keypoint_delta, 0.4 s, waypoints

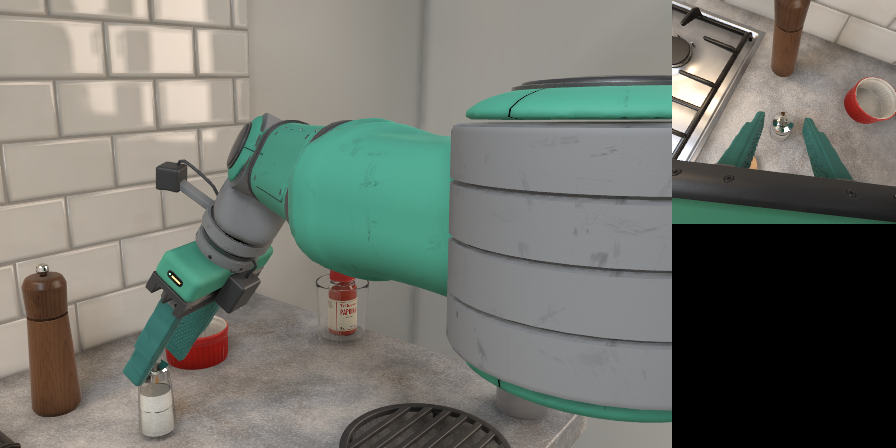R -192 308 641, -51 82 26, 44 0 90, 56. Camera 399, 0 24 97, 100 0 0

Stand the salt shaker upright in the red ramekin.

R494512502516500537481500465
